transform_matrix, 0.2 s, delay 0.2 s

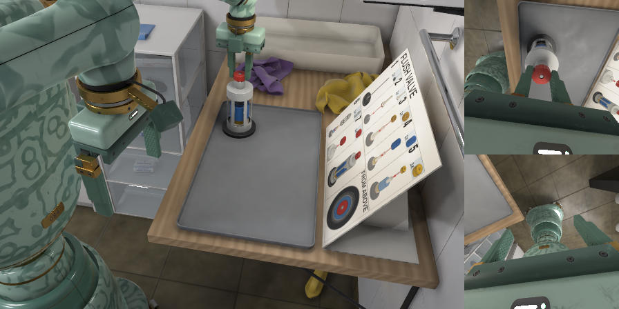R 409 -45 1123, 0 0 -100, 0 -100 0, 110. L 355 504 980, 0 -1 -100, 100 4 0, 31. Base. Camera 683 -359 1503, -28 70 -65, 93 38 0
right matrix: 1.000 0.001 -0.001 0.409 0.001 -1.000 0.000 -0.045 -0.001 0.000 -1.000 1.123; gripper: 0.110
left matrix: -0.041 0.999 0.004 0.355 0.999 0.041 -0.005 0.504 -0.006 0.004 -1.000 0.980; gripper: 0.031
base: 0.000 0.000 0.000

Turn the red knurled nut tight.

left matrix: 0.037 0.999 0.003 0.356 0.999 -0.037 -0.005 0.504 -0.005 0.004 -1.000 0.977; gripper: 0.021
